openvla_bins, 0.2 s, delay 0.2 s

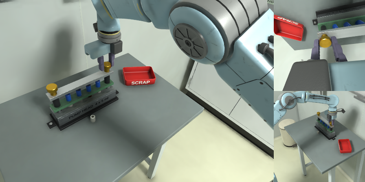R -89 -94 632, -8 72 69, -72 44 -54, 29. Camera 527, 8 -72 -69

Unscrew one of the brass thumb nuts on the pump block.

123 127 129 135 69 71 66
